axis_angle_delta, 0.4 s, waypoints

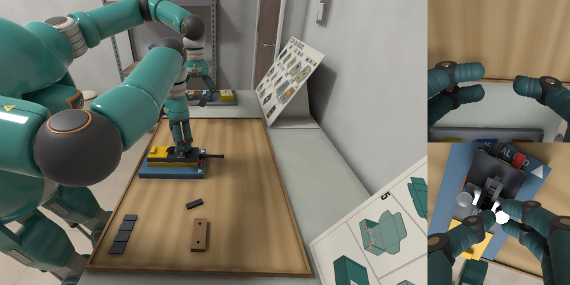R 437 0 90, 0 0 -100, 48 -88 0, 5, tips 0 -11 146, 12 11 146, -12 10 147. L 461 258 116, 0 0 -100, -100 0 0, 25, tips 0 21 129, 12 -20 131, -12 -20 130. Base. Camera 553 -517 430, -4 84 -54, 100 4 -2

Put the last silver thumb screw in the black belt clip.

right position: 0.1 0.0 0.1; rotation: 0.00 0.00 -1.00 22.2; gripper: 0.0; thumb: 0.0 0.6 -0.3; index: 0.0 -0.5 -0.2; middle: 0.0 -0.4 -0.2
left position: 0.0 0.0 0.0; gripper: 2.5; thumb: 0.0 0.0 0.0; index: 0.0 0.0 0.0; middle: 0.0 0.0 0.0
